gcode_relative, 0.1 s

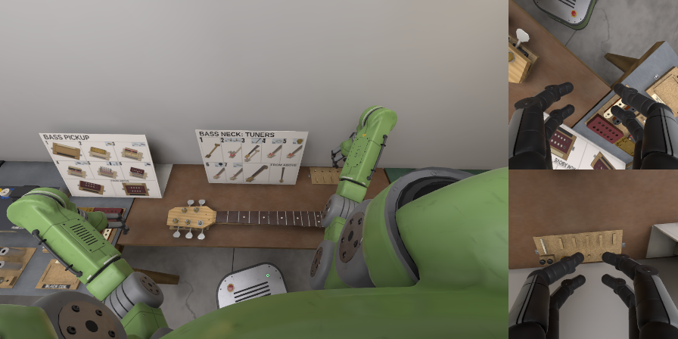R 427 -497 156, 9 -2 -100, 35 94 2, 24, tips 19 -20 147, 18 20 147, -18 20 147, -18 -20 147. L 386 410 135, 0 0 -100, -39 92 0, 55, tips 19 36 147, 18 -36 147, -18 -36 147, -18 35 147. Base. Head -16 57. Camera 100 -20 791, 52 -15 -84, -28 -96 0

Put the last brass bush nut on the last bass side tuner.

T1 G91 G1 X0.4 Y-22.0 Z-14.8 A0.1 B0.1 C0.9 S23.7
T2 G91 G1 X0.0 Y0.0 Z0.0 A0.0 B0.0 C0.0 S55.1
